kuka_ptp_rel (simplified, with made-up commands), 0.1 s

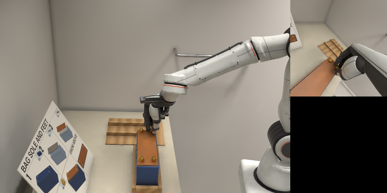R joints -2 0 121 -60 60 76, 554 -92 140, 1 0 -100, 46 -89 0, 7, tips 20 52 176, 34 81 178, 9 81 178, -14 57 93, -30 56 83. Torso joints 435. Base. Camera 432 1058 862, 12 -89 -45, -99 -16 4

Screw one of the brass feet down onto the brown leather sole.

PTP_REL {A1 -0.69, A2 3.87, A3 -4.69, A4 -0.63, A5 9.11, A6 4.58}
GRIP(0.0)
SET_thumb({thumb_x 0.5, thumb_y 3.0, thumb_z -1.7})
SET_index({index_x -0.4, index_y -1.4, index_z -0.6})
SET_middle({middle_x 0.0, middle_y -0.9, middle_z -0.8})
SET_ring({ring_x 0.0, ring_y 0.0, ring_z -0.9})
SET_little({little_x 0.2, little_y 0.4, little_z -0.9})
